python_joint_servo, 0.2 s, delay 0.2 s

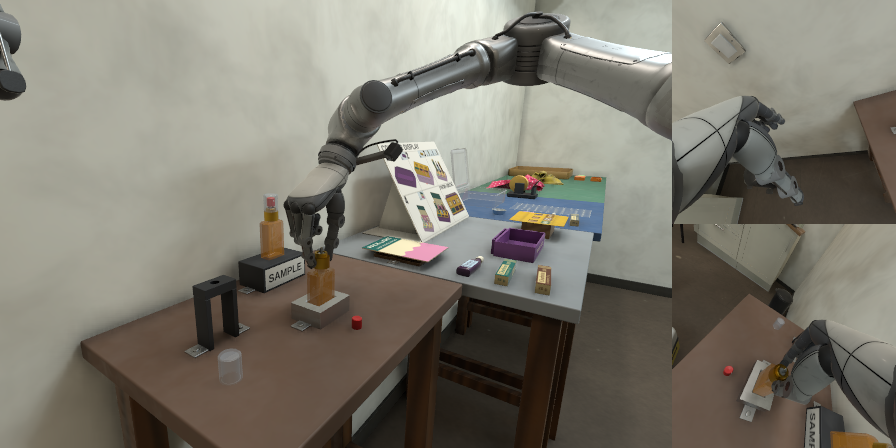R joints 110 87 -117 112 130 -38 -37, 583 -344 101, -2 -1 -100, 50 87 -2, 12, tips 15 30 134, 17 68 136, 7 49 68, -11 47 60. L joints 97 44 -58 99 70 -97 72, 690 53 319, 0 0 -100, -100 0 0, 104, tips 9 10 133, 25 -112 135, 6 -113 135, -11 -113 131. Torso joints 578. Camera 446 204 292, 19 -95 -24, -98 -20 1
right.servo_j([1.928, 1.517, -2.035, 1.956, 2.267, -0.671, -0.643])
right.gripper.move(0.012)
right.move_thumb(0.015, 0.030, 0.134)
right.move_index(0.017, 0.068, 0.136)
right.move_middle(0.007, 0.049, 0.068)
right.move_ring(-0.011, 0.047, 0.060)
left.servo_j([1.689, 0.763, -1.018, 1.730, 1.226, -1.689, 1.262])
left.gripper.move(0.104)
left.move_thumb(0.009, 0.010, 0.133)
left.move_index(0.025, -0.112, 0.135)
left.move_middle(0.006, -0.113, 0.135)
left.move_ring(-0.011, -0.113, 0.131)
torso.move(0.578)

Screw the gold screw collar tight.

right.servo_j([2.124, 1.556, -2.383, 2.193, 1.412, -0.422, 0.511])
right.gripper.move(0.000)
right.move_thumb(0.017, 0.045, 0.130)
right.move_index(0.019, 0.053, 0.131)
right.move_middle(0.007, 0.048, 0.068)
left.servo_j([1.690, 0.761, -1.019, 1.728, 1.225, -1.689, 1.262])
